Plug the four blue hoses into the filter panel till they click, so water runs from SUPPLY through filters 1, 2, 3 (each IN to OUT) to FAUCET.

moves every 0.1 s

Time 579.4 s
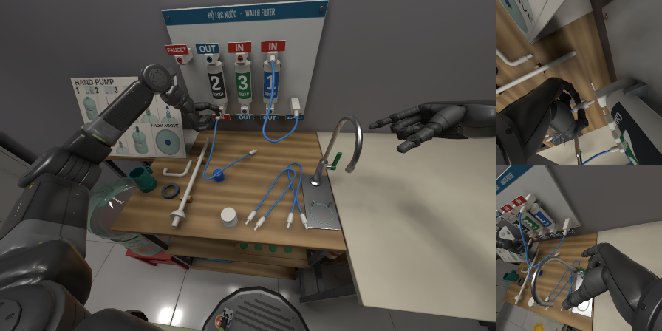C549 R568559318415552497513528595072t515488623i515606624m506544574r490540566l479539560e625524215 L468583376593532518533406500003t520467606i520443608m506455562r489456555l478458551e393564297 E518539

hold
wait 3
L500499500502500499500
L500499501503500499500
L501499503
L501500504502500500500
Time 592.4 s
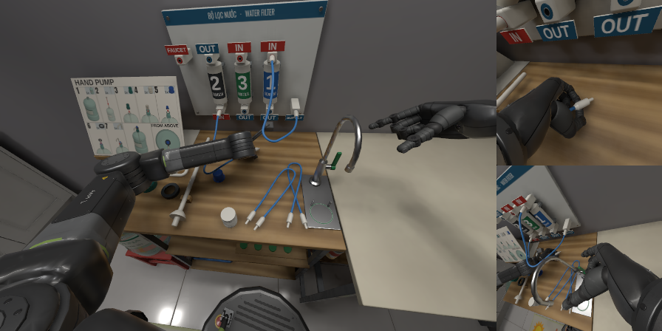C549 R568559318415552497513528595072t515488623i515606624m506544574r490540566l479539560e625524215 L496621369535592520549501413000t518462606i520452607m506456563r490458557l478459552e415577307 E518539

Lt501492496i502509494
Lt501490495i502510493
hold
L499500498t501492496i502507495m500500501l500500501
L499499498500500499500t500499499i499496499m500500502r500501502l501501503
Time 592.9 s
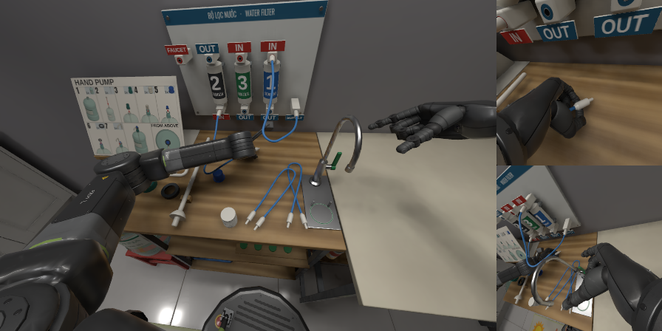C549 R568559317415552497513528595072t515488623i515606624m506544574r490540566l479539560e625524215 L496621369535592520549501413000t518462606i520452607m506455563r490457556l478458551e415576307 E518539

L498499498t500508501i498484501m500501506r500502505l501502507
Lt499512502i497480501m500501510r500502509l500502505
Lt500511502
Lm500500505l500500502
Lt500502499
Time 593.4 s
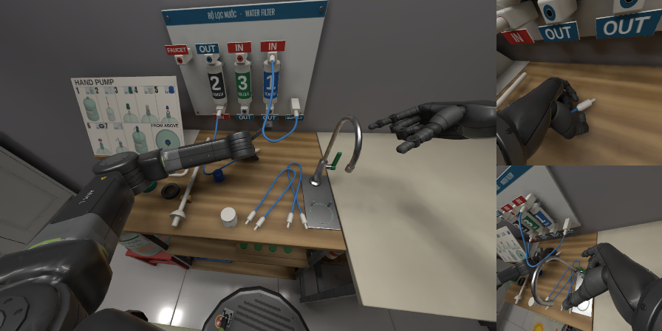C549 R568559317415552497513528595072t515488623i515606624m506544574r490540566l479539560e625524215 L495621368535591520549500413015t517474607i517432607m506456573r490460565l478461557e415576307 E518539

Lr500500501l501500502
hold
hold
hold
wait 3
L499499500499505500500
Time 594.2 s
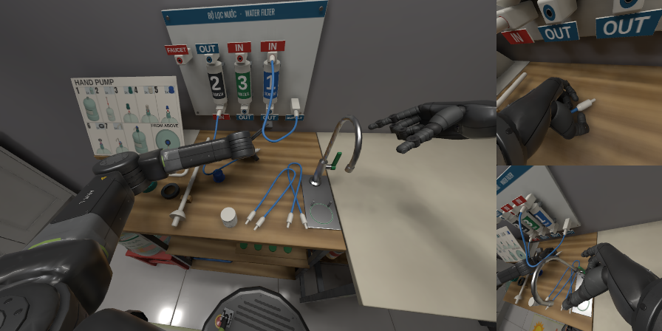C549 R568559317415552497513528595072t515488623i515606624m506544574r490540566l479539560e625524215 L495621368535591520549500413016t517475606i517431607m506456574r490460566l479461559e415576307 E518539

L499497501499510500500
L499493502500513500500
L500490501500513500500
L501486501
L502486500500504499500
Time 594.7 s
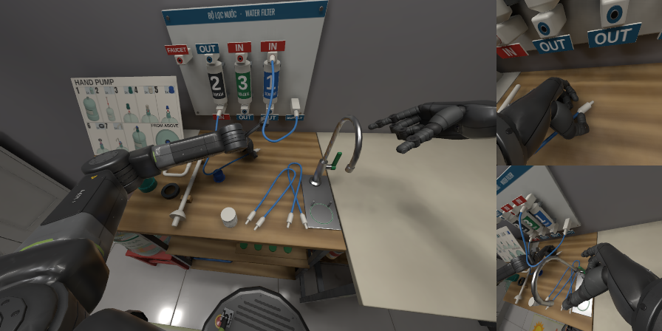C549 R568559317415552497513528595072t515488623i515606624m506544574r490540566l479539560e625524215 L496616369538592513534500406016t517475606i517431607m507456574r490460566l479461559e411574306 E518539

L502490499
hold
hold
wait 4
L499501499495495501500
L499502499490489501500
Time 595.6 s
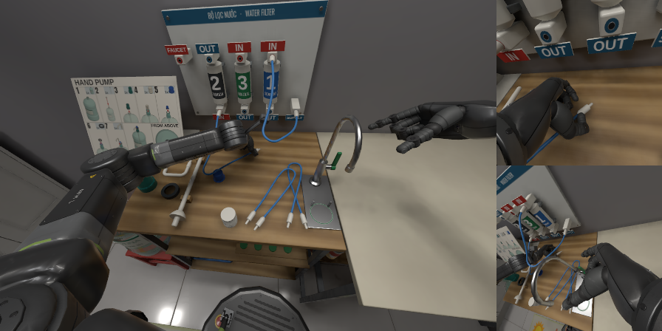C549 R568559317415552497513528595072t515488623i515606624m506544574r490540566l479539560e625524215 L497615369538591513533499406016t517475606i517431607m507456574r490460566l479461559e412573306 E518539

L500502498487485501500
L501503497486484500500e530497511
L501505497486485501500
L501506498486485501500
L502508497487487501500
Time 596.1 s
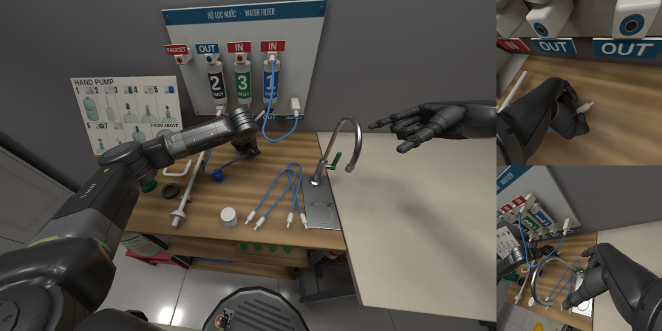C549 R568559317415552497513528595072t515488623i515606624m506544574r490540566l479539560e625524215 L497616369536593501556480420016t517475606i517431607m507456574r490460566l479461559e421571310 E518539

L502507497489489500500
L502506497493493500500
L500505497496495500500
L500504498
hold
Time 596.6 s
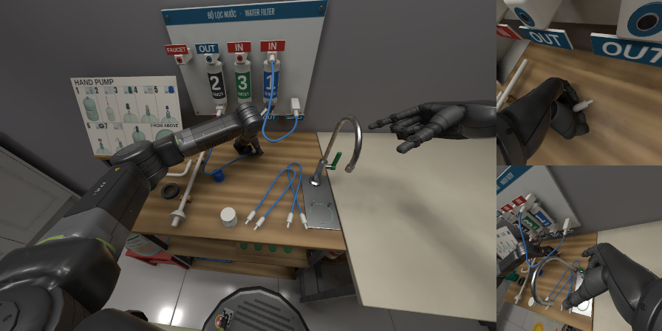C549 R568559317415552497513528595072t515488623i515606624m506544574r490540566l479539560e625524215 L498619368536593495565471430016t517475606i517431607m507456574r490460566l479461559e426572311 E518539

hold
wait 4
L499500498t500495500i500505500
L500499498
Li500505500
Li500505500
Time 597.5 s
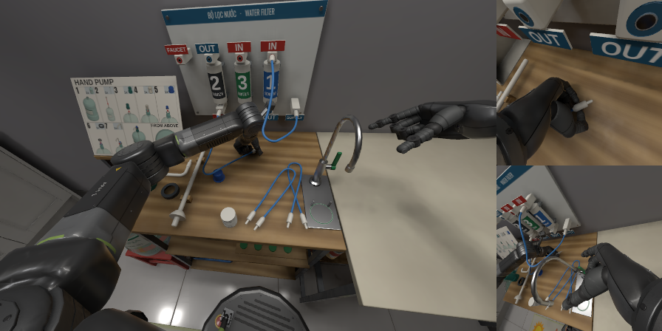C549 R568559317415552497513528595072t515488623i515606624m506544574r490540566l479539560e625524215 L498619368536593495565471430009t517470606i518436608m507456574r490460566l479461559e426572311 E518539

Lt500499500i500505500
Lt500498500i500505500
Lt500497500i500505500
Lt500496500i500505500
L499498498t500499499i500502499
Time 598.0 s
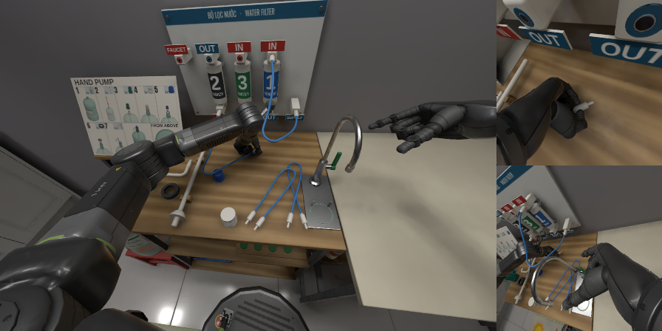C549 R568559317415552497513528595072t515488623i515606624m506544574r490540566l479539560e625524215 L498619368536593495565471430003t517467607i518442609m507456574r490460566l479461559e427572311 E518539

L498495498499500499500t501496497i501505496m500500498r500500498l500500499
L498488497497499498500t502491495i502509494m500500497r500500497l500500497
L497482497496498496500t501490495i502510494m500500497
L498478496496498496500t501492496i502509495m500500497r500500497l501499497
L497479496496498496500t500496498i501506497m500500497r500500497
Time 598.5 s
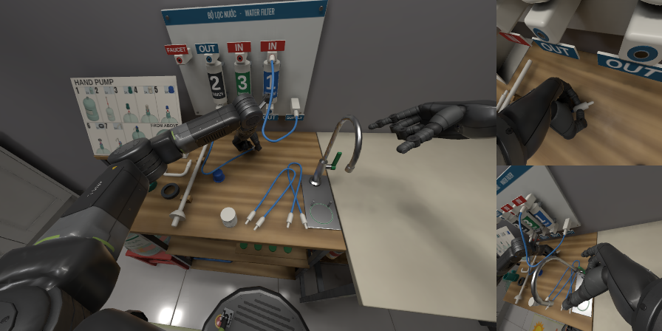C549 R568559317415552497513528595072t515488623i515606624m506544574r490540566l479539560e625524215 L498613367539592492565466432003t517467606i518442608m507456570r490460563l479460556e426570311 E518539

L498483496497498497500t501497498i501505497m500500497r500500497l501499498
L498488497498499498500m500500497r500500497l500500498
Lm500500497l500500498
Lt500497498m500500497r500499497l500500498
L500500499
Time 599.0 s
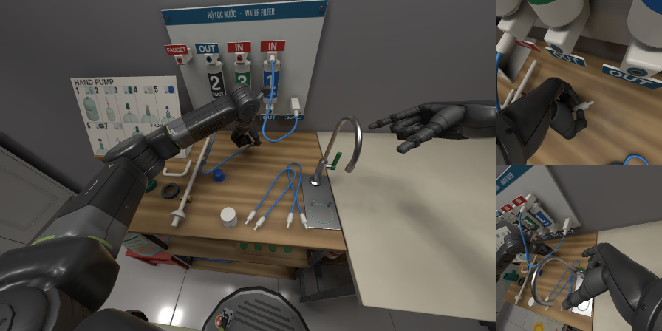C549 R568559317415552497513528595072t515488623i515606624m506544574r490540566l479539560e625524215 L497607366542590489565462434003t518467606i518442608m507456565r491460559l479460553e425569312 E518539

Lm500499498l500499498
Lm500499498r499499499
hold
hold
L499494496499497496500t500494497i501507496r500499499
L499487493497493493500t501491495i502510494
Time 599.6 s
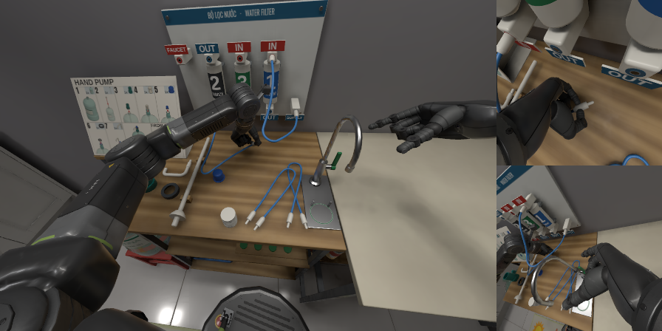C549 R568559317415552497513528595072t515488623i515606624m506544574r490540566l479539560e625524215 L498607366543590489565461435003t518467606i518442608m507455563r490458557l479459551e425568312 E518539

L499480491496489488500e500497500
L500478490495487486500t501489495i502512494r500499500
L500476490494485483500
L502476489492484481500
L503476489492483480500
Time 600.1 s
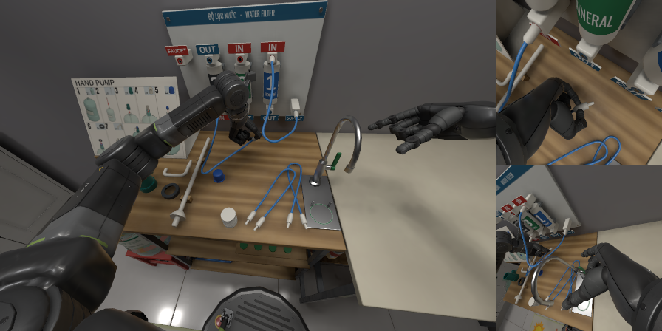C549 R568559318415552497513528595072t515488623i515606624m506544574r490540566l479539560e625524215 L499596363564577494566441453003t517467607i518442609m507455563r490457556l479459551e420569311 E518539

L505477489492482480500
L507478489492482480500
L510480491492482480500
L513483494493482480500
L516486498493482480500
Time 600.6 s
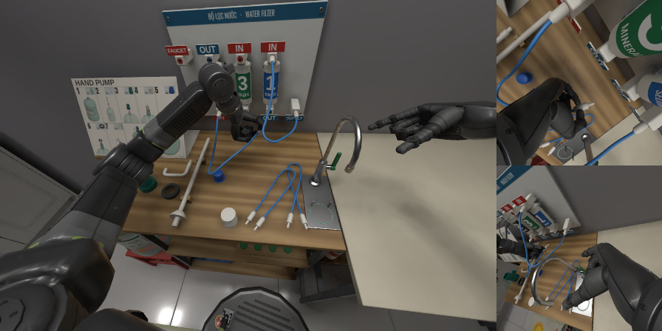C549 R568559318415552497513528595072t515488623i515606624m506544574r490540566l479539560e625524215 L504585360585552509553418479003t517467607i518443609m507455563r490457556l479459551e417573309 E518539

L518491503493483481500
L519495508493484482500t502488494i503512493e514512501
L516499513495487485500
L511500516496490489500
R499499498 L505500518498495493500
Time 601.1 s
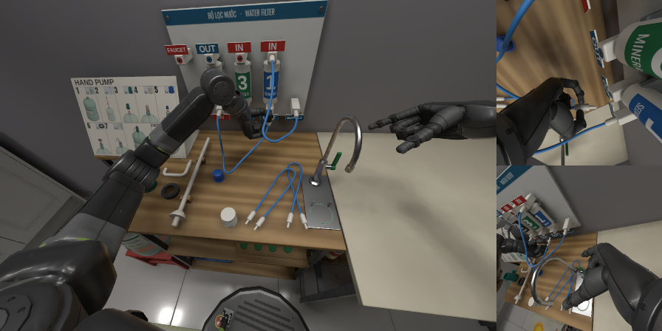C549 R568559317415552497513528595072t515488623i515606624m506544574r490540566l479539560e625524215 L512582364592532525534406497002t516467607i527444609m507455563r490457556l479459551e420577308 E518539

L501500516
L499501510
hold
hold
hold
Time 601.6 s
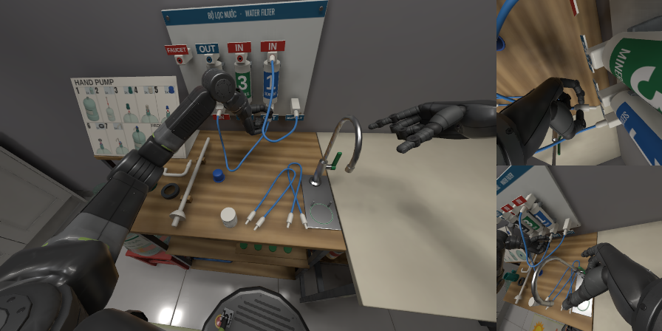C549 R568559317415552497513528595072t515488623i515606624m506544574r490540566l479539560e625524215 L513582370592528527529404499002t516467608i527445608m507455563r490457557l479459551e422577308 E518539

L499500498500499500500
hold
hold
hold
Lt503489494i493508495r500500499l500499500
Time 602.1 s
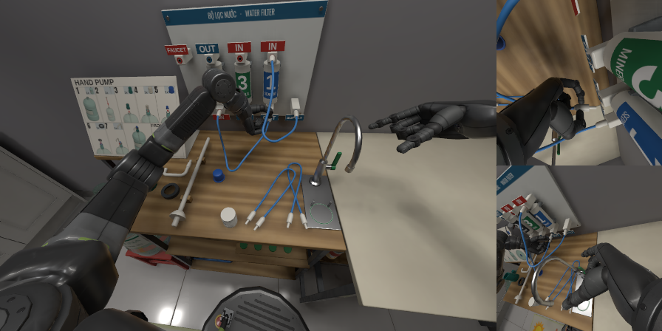C549 R568559317415552497513528595072t515488623i515606624m506544574r490540566l479539560e625524215 L513582370592528527530404500002t516467608i527445609m507455563r490457556l479459551e422577308 E518539

Lt503491495i493507496
Lt502492496i495507496
Lt502493496
Lt502494497
Li502507496
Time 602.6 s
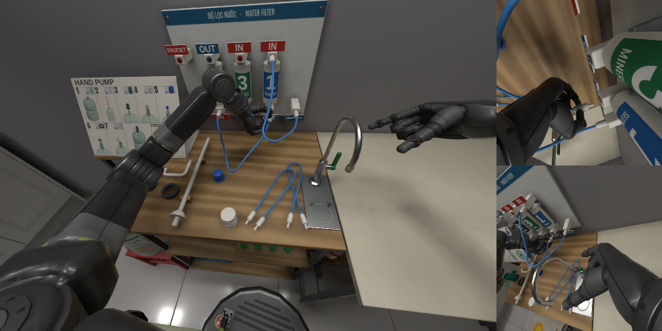C549 R568559317415552497513528595072t515488623i515606624m506544574r490540566l479539560e625524215 L513582370592528527530405500003t517467607i518443610m507455563r490457556l478458551e422577308 E518539

Lt501495497i501507496l500501501
Lm500500501r500500501
Lt501495498
Lm500500502l501500501
Lr500501501
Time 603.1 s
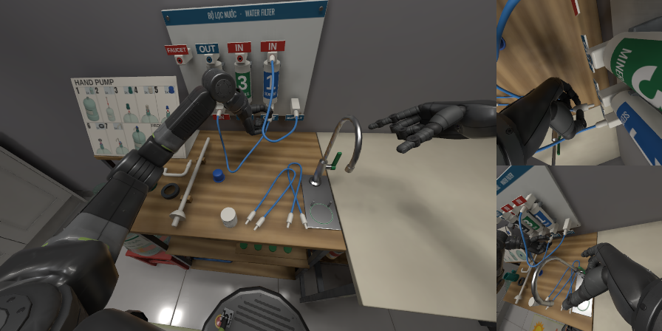C549 R568559317415552497513528595072t515488623i515606624m506544574r490540566l479539560e625524215 L513582370592528527530405500003t516467607i518443610m507455564r490457557l478459552e422577308 E518539

hold
Lm500501501
L499500500500497500500
L499500502500491500500
L500500503500486500500m500500499
L501499503500484500500e521510501
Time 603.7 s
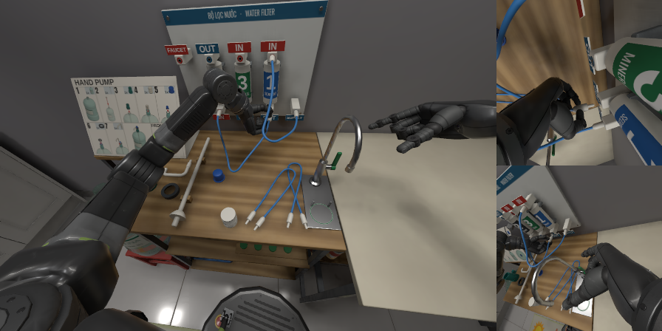C549 R568559317415552497513528595072t515488623i515606624m506544574r490540566l479539560e625524215 L513582371590529533530405501002t516467607i518443610m507456565r490458558l479459552e422578309 E518539

L501500503500486500500e528518499
hold
Lt502493497i502508496r499499499
Lt502494497i502507496m500499499l500500499
hold
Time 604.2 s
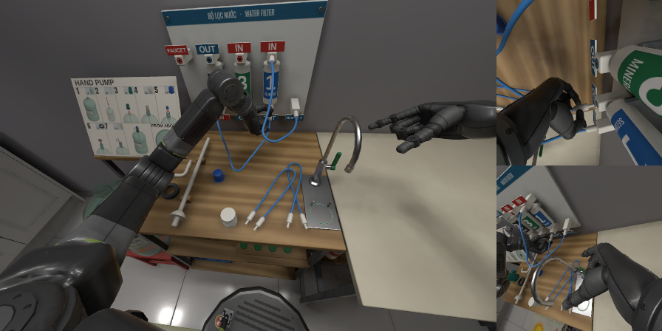C549 R568559318415552497513528595072t515488623i515606624m506544574r490540566l479539560e625524215 L513582373584529546529405506002t516467607i519443610m507456564r490457557l479459552e427582308 E518539

hold
Li500507496l500500501
hold
hold
hold
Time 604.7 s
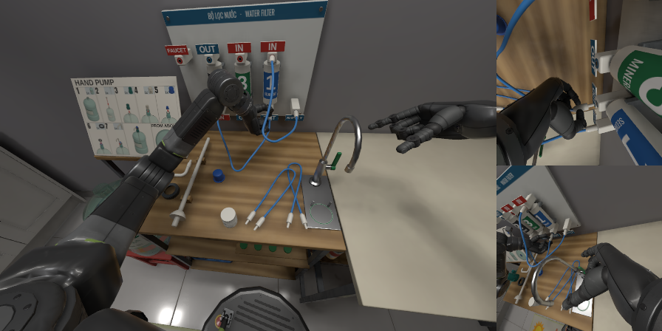C549 R568559318415552497513528595072t515488623i515606624m506544574r490540566l479539560e625524215 L513582373584529546529405506003t517467607i518443610m507455564r489457557l478459552e427582308 E518539

L498500500497501500500
L498500502494503500500
L499499504494503500500
L500500505
L500501506
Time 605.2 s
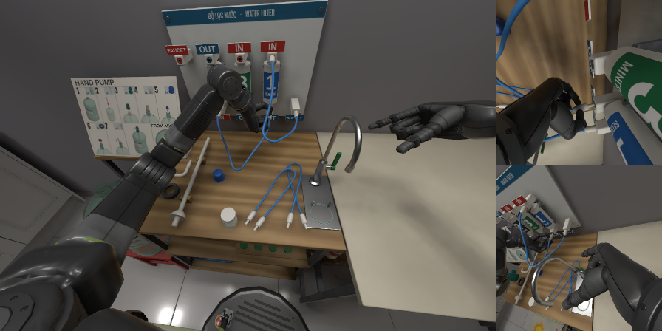C549 R568559318415552497513528595072t515488623i515606624m506544574r490540566l479539560e625524215 L513582374585532542530405511003t517467607i518443610m507455564r489457557l478459552e429580309 E518539

L499501506
hold
Ll501500499
Lt502493497i502509495
Lt502492496i502510494m500500499r500500499
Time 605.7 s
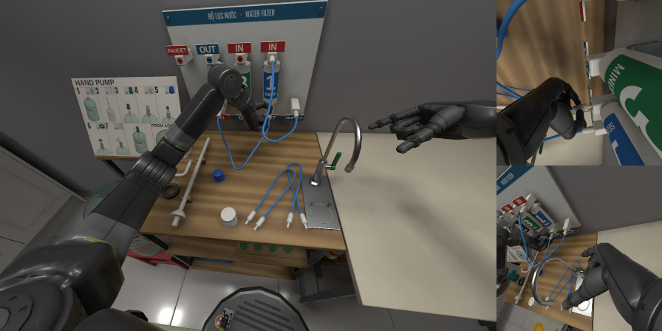C549 R568559318415552497513528595072t515488623i515606624m506544574r490540566l479539560e625524216 L513582376585532542530405511003t516467607i518442610m507455564r489457557l478459551e430580310 E518539

Lt502491496i502511494
Lt502490495i502511493
Lt502489495i503512493
hold
hold
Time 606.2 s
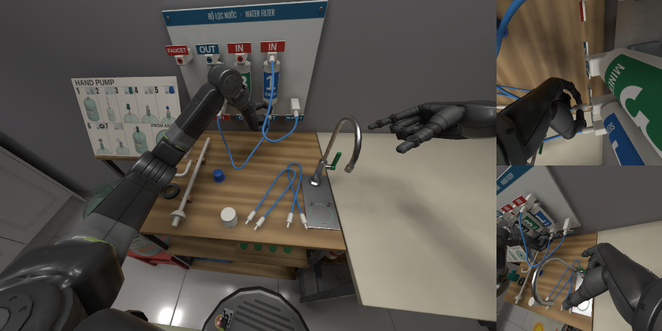C549 R568559318415552497513528595072t515488623i515606624m506544574r490540566l479539560e625524216 L513582376585532542530405511002t516466607i523443610m507455563r490457556l478459551e430580310 E518539

hold
hold
hold
L499499502i496511493
L500499503t502493496i495507495m500501503r500500502l500501501
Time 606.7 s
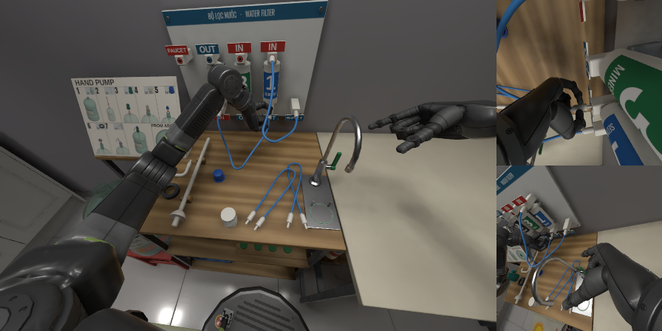C549 R568559318415552497513528595072t515488623i515606624m506544574r490540566l479539560e625524215 L513582376585532542530405511002t516466607i524443610m507455563r490457556l478459551e430580310 E518539

L500500501t502499499i496500497m500502507r500501504l501501505
L500501497t502503501i499495498m499499508r500502505l501503506
L501502493t502504501m499500506r500501504l501501507
L502501489t501503500i499496499m500500505
L502501489i500498500r500500502l500500502
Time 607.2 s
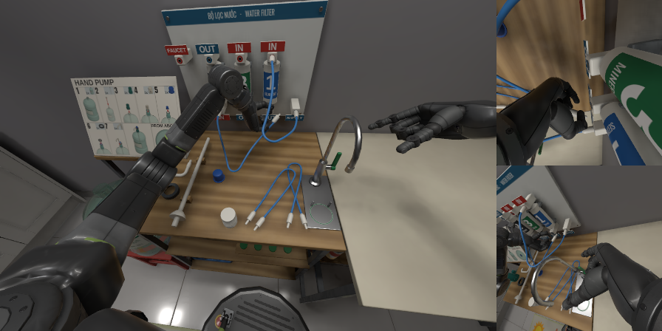C549 R568559317415552496513528595072t515488623i515606624m506544574r490540566l479539560e625524215 L513583375585532542530405511008t517469607i518437608m506456572r490459562l479461559e430580309 E518539

L501501491i500499500m500500502r500500502l500500501
L500501495i500501500r500500502
Lr500500502
hold
Lr500501501
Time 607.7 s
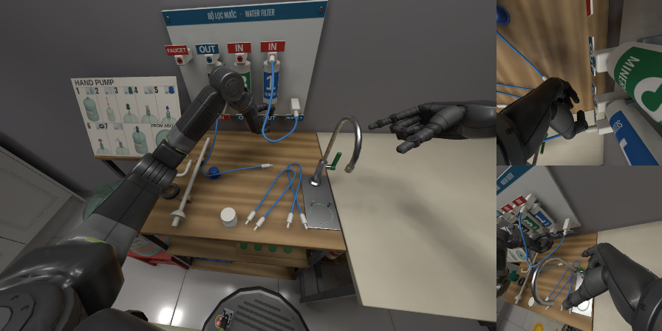C549 R568559318415552497513528595072t515488623i515606624m506544574r490540566l479539560e625524215 L514583373585532542530405511008t517470607i518437608m506456574r490459565l479461560e429581309 E518539

hold
Lt500495500i501505500
hold
Li500505500
Lt500498500i500505500
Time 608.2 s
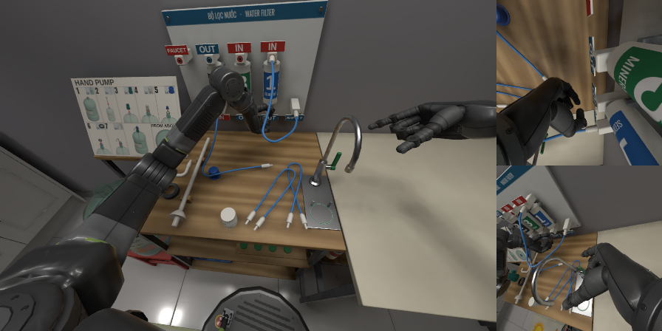C549 R568559318415552497513528595072t515488623i515606624m506544574r490540566l479539560e625524215 L514583373585532542530405511001t517465607i518442608m506456574r490460566l479461560e429581309 E518539

Li500505500
Lt500498500i501505500
Lt500497500i501505500
Lt500497500
Lt500496500
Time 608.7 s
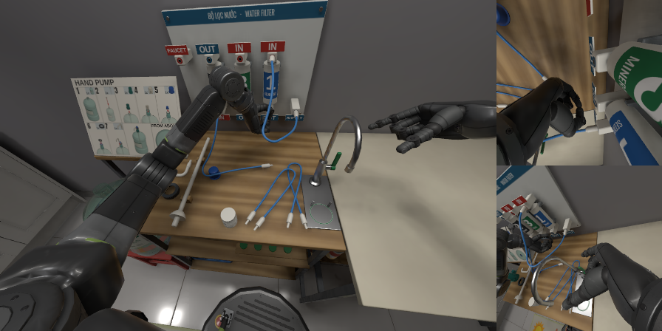C549 R568559318415552497513528595072t515488623i515606624m506544574r490540566l479539560e625524215 L514583373585532542530405511000t517462607i519448608m506456574r490460566l479461560e429581309 E518539

Lt500495499
Lt500498498i500503498
Lt500498498m500500498r500500498l500500498
L499500500m500500497r500500497l501500497
L498500503t501498499m500500497r500500497
L498499505501499499500m500500497r500499498l501499498
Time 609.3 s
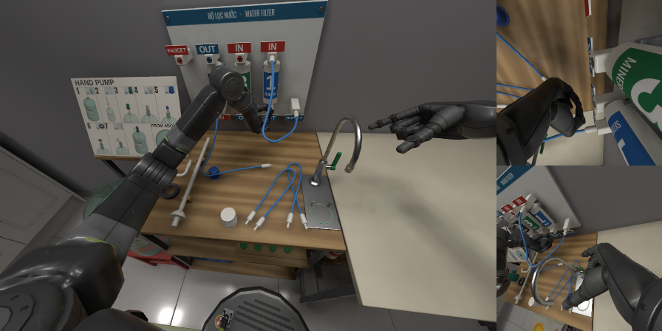C549 R568559318415552497513528595072t515488623i515606624m506544574r490540566l479539560e625524215 L514583374585532542530405511000t517460606i519449608m506456571r490460563l479461557e430581309 E518539

L499498507m500500497r500499498l500499498
L499498507501499499500
L499498506
L499498504501499500500l500500499
L499498502
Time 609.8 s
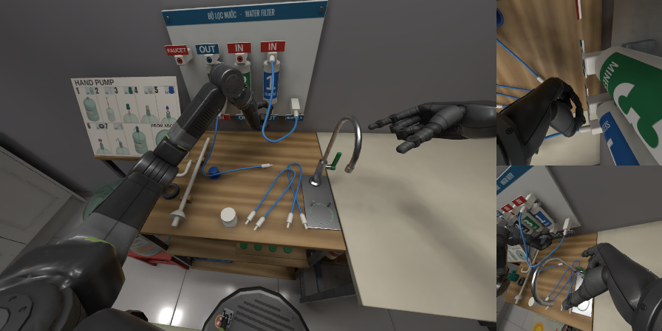C549 R568559318415552497513528595072t515488623i515606624m506544574r490540566l479539560e625524215 L514582378585530544529405510000t518460606i519449608m506456569r490459561l478460555e431580310 E518539

Li500502499
L499500499t500499499
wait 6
L497502497503504501500t500499499i500499499
L495504496506509503500t500505500i499492500m500500502r500500502l501500502
L492507493510514506500t500511500i499485500m500499503r500500503l501501504
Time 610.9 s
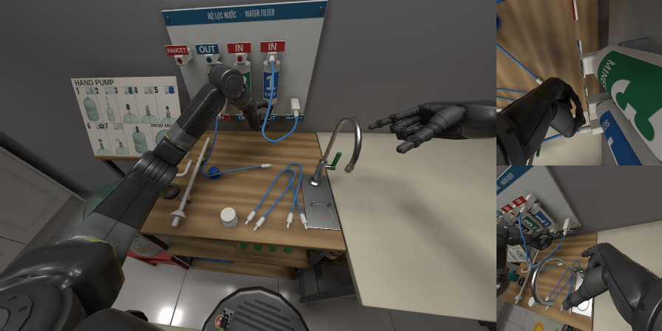C549 R568559317415552497513528595072t515488623i515606624m506544574r490540566l479539560e625524215 L513582378586530541531405505000t517462606i519447607m506456569r490459561l479460555e430580309 E518539

L491509490513518507500t500513502i498485501m500499503r500499503l500501504
L490511486516521508500m500500502r500500502l500500502
L489512483517524507500t500503500i499496500m500501503r500500502l500500501
L490513480518525507500r500501501
L490514478519525507500i500500499r500501501
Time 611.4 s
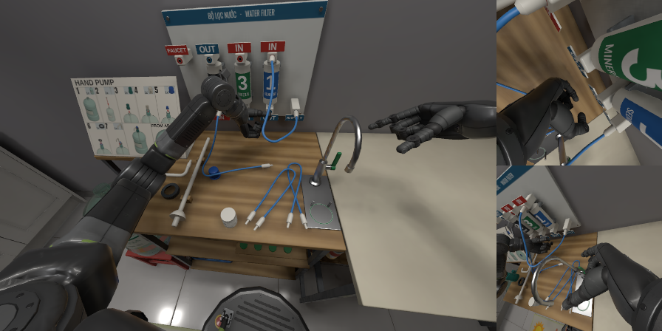C549 R568559317415552497513528595072t515488623i515606624m506544574r490540566l479539560e625524215 L510586372592534521538411475015t517474607i517432608m506456573r490459565l479461559e420583306 E518539

L492514478520524508500i500501500
L493514478520524508500
L494512478521524508500
L494512478521523509500
L495512480522522509500e488501495
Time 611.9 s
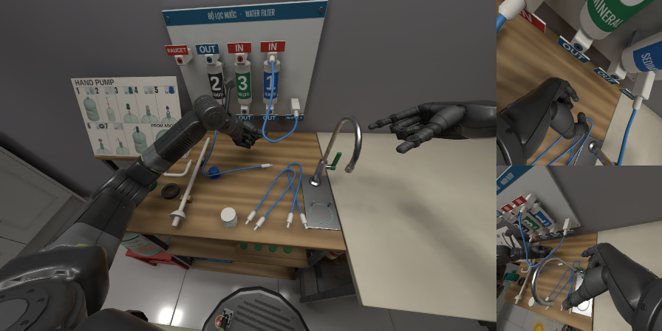C549 R568559318415552497513528595072t515488623i515606624m506544574r490540566l479539560e625524215 L507593361590543497531431434014t517474606i517432608m506457574r490460566l479461559e410586300 E518539

L496512481522521510500
L497511484522521511500
L498509485521521511500
L499509487521520512500
L500509488521520513500
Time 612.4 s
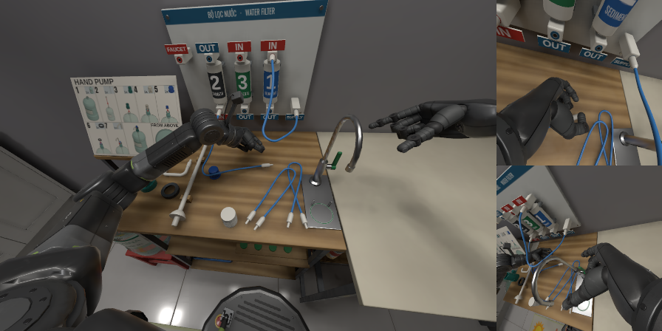C549 R568559317415552497513528595072t515488623i515606624m506544574r490540566l479539560e625523215 L505599352576563486510467406014t517474606i517433608m506457574r490460566l479461559e403585297 E518539

L502512489521518514500
L503516490520516514500
L504522492517513513500
L503526494514510512500
L503526496509506509500
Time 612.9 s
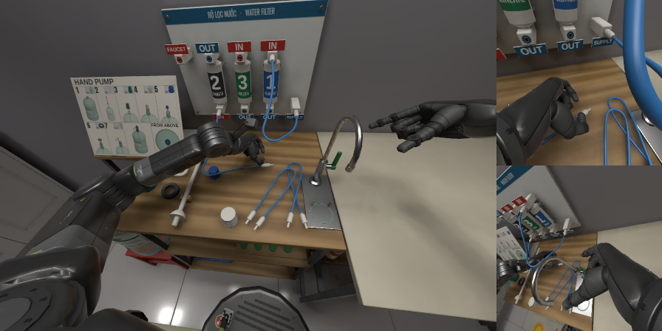C549 R568559317415552497513528595072t515488623i515606624m506544574r490540566l479539560e625523215 L506607349557582491490496401014t517474606i517433608m506457574r490460566l479461559e403585297 E518539

L502522498506503505500
L500514499
hold
hold
hold
hold
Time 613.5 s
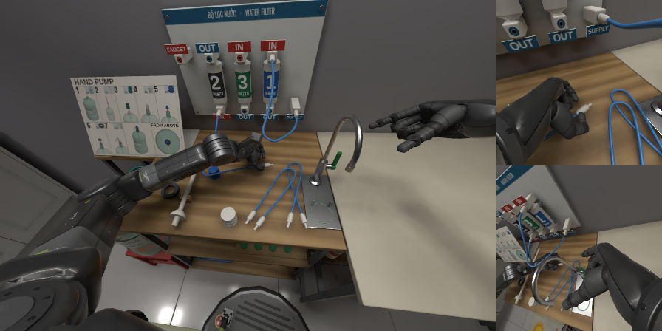C549 R568559317415552497513528595072t515488623i515606624m506544574r490540566l479539560e625523215 L506613349553585494488500401014t517474606i517433608m506457574r490460566l479461559e404588296 E518539

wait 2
L500501498505499504500
L500501498511497509500
L501501497514495512500e519502509
L501502498513493513500
L501503498509490513500
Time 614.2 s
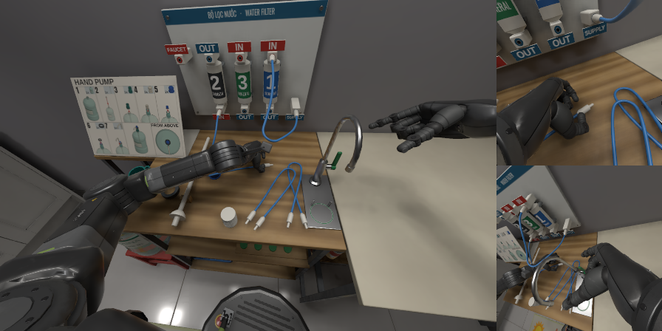C549 R568559317415552497513528595072t515488623i515606624m506544574r490540566l479539560e625523215 L506614350541591509492513401014t517474606i517433608m506457574r490460566l479461559e407588298 E518539

L501505498504488513500
L501506498500487511500
L501508499496487510500
L501509498494488508500
L501509498494489507500
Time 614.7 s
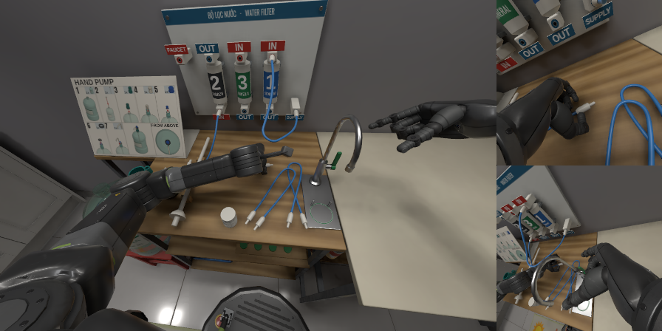C549 R568559317415552497513528595072t515488623i515606624m506544574r490540566l479539560e625523215 L506617350522596515509513401014t517474606i517433608m506457574r490460566l479461559e420590302 E518539

L501507498495493505500
L500505498497496503500
L500503499498498501500
hold
hold
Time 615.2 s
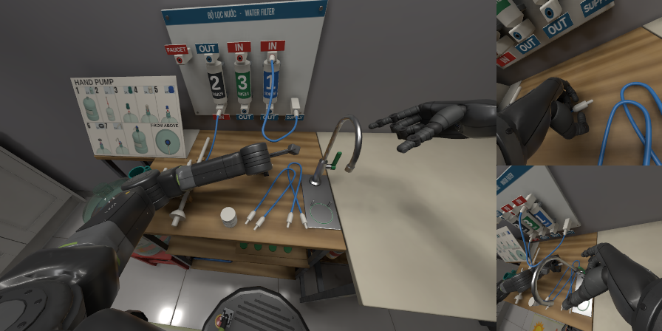C549 R568559317415552497513528595072t515488623i515606624m506544574r490540566l479539560e625523215 L506619349517598511516508402014t517474606i517433608m506457574r490460566l479461559e424591303 E518539

hold
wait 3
L498502499t500495500i501505500
hold
L498502499i500505500
Lt500498500i500505500
